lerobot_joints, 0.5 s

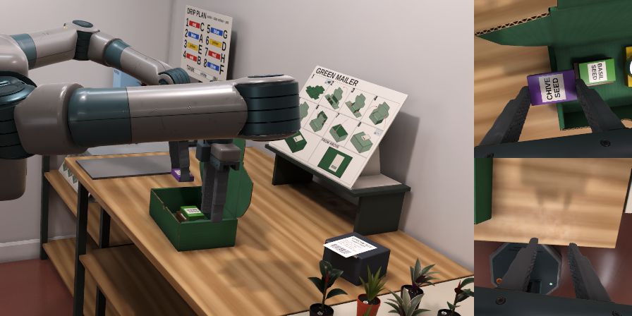R joints 106 41 -106 121 -83 79 -97, 508 -177 174, 0 0 -100, -8 -100 0, 46. L joints 96 43 -104 109 82 -75 62, 621 221 122, 17 -1 -99, -9 -100 -1, 68. Torso joints 716. Base. Camera -158 -1354 721, 50 82 -29, 87 -49 11
{"right_j1.pos": 105.7, "right_j2.pos": 40.7, "right_j3.pos": -106.3, "right_j4.pos": 121.5, "right_j5.pos": -83.1, "right_j6.pos": 78.9, "right_j7.pos": -97.0, "right_grip.pos": 36, "left_j1.pos": 96.1, "left_j2.pos": 43.1, "left_j3.pos": -103.5, "left_j4.pos": 108.7, "left_j5.pos": 82.3, "left_j6.pos": -75.3, "left_j7.pos": 61.6, "left_grip.pos": 53, "t1.pos": 716.0, "forward.pos": 0.0, "left.pos": 0.0, "turn_left.pos": 0.0}

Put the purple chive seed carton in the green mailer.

{"right_j1.pos": 105.2, "right_j2.pos": 40.6, "right_j3.pos": -106.5, "right_j4.pos": 121.6, "right_j5.pos": -83.7, "right_j6.pos": 78.5, "right_j7.pos": -96.7, "right_grip.pos": 36, "left_j1.pos": 94.1, "left_j2.pos": 32.8, "left_j3.pos": -102.8, "left_j4.pos": 106.7, "left_j5.pos": 80.6, "left_j6.pos": -75.2, "left_j7.pos": 69.8, "left_grip.pos": 49, "t1.pos": 721.4, "forward.pos": 0.2, "left.pos": 0.1, "turn_left.pos": 0.0}
